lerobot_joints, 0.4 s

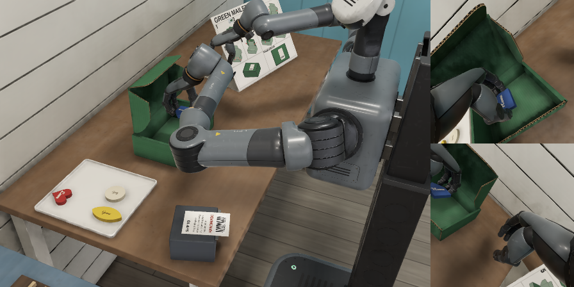R joints 19 98 -15 129 73 -54 41, 542 -301 956, 5 1 -100, 98 18 6, 31, tips 17 23 123, 26 70 124, 6 71 125, -15 71 121. L joints 73 31 -66 104 48 -90 80, 571 -64 900, -9 0 -100, -100 4 9, 42, tips 17 -18 123, 26 -75 125, 6 -76 125, -15 -69 121. Torso joints 544. Base. Camera -11 1026 1682, 32 -74 -60, -92 -40 1
{"right_j1.pos": 18.9, "right_j2.pos": 98.1, "right_j3.pos": -15.4, "right_j4.pos": 129.5, "right_j5.pos": 73.4, "right_j6.pos": -53.8, "right_j7.pos": 41.3, "right_grip.pos": 32, "right_thumb_x.pos": 16.5, "right_thumb_y.pos": 22.9, "right_thumb_z.pos": 123.3, "right_index_x.pos": 25.6, "right_index_y.pos": 70.2, "right_index_z.pos": 124.1, "right_middle_x.pos": 5.6, "right_middle_y.pos": 70.6, "right_middle_z.pos": 124.5, "right_ring_x.pos": -14.7, "right_ring_y.pos": 70.8, "right_ring_z.pos": 121.2, "left_j1.pos": 72.8, "left_j2.pos": 31.4, "left_j3.pos": -65.9, "left_j4.pos": 103.7, "left_j5.pos": 48.0, "left_j6.pos": -90.1, "left_j7.pos": 80.3, "left_grip.pos": 43, "left_thumb_x.pos": 16.7, "left_thumb_y.pos": -17.5, "left_thumb_z.pos": 123.5, "left_index_x.pos": 26.1, "left_index_y.pos": -75.0, "left_index_z.pos": 125.0, "left_middle_x.pos": 5.6, "left_middle_y.pos": -76.5, "left_middle_z.pos": 124.7, "left_ring_x.pos": -14.6, "left_ring_y.pos": -69.2, "left_ring_z.pos": 121.1, "t1.pos": 543.7, "forward.pos": 0.0, "left.pos": 0.0, "turn_left.pos": 0.0}

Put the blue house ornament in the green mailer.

{"right_j1.pos": 19.2, "right_j2.pos": 97.8, "right_j3.pos": -15.7, "right_j4.pos": 129.5, "right_j5.pos": 73.1, "right_j6.pos": -54.1, "right_j7.pos": 41.4, "right_grip.pos": 33, "right_thumb_x.pos": 16.0, "right_thumb_y.pos": 23.4, "right_thumb_z.pos": 123.2, "right_index_x.pos": 25.7, "right_index_y.pos": 70.2, "right_index_z.pos": 124.1, "right_middle_x.pos": 5.6, "right_middle_y.pos": 70.7, "right_middle_z.pos": 124.6, "right_ring_x.pos": -14.9, "right_ring_y.pos": 70.7, "right_ring_z.pos": 121.2, "left_j1.pos": 74.9, "left_j2.pos": 19.4, "left_j3.pos": -72.2, "left_j4.pos": 87.7, "left_j5.pos": 40.7, "left_j6.pos": -83.2, "left_j7.pos": 83.0, "left_grip.pos": 28, "left_thumb_x.pos": 17.9, "left_thumb_y.pos": -30.4, "left_thumb_z.pos": 121.6, "left_index_x.pos": 25.1, "left_index_y.pos": -66.7, "left_index_z.pos": 123.8, "left_middle_x.pos": 5.6, "left_middle_y.pos": -71.2, "left_middle_z.pos": 123.6, "left_ring_x.pos": -14.7, "left_ring_y.pos": -69.1, "left_ring_z.pos": 121.1, "t1.pos": 544.3, "forward.pos": 0.0, "left.pos": 0.0, "turn_left.pos": 0.0}
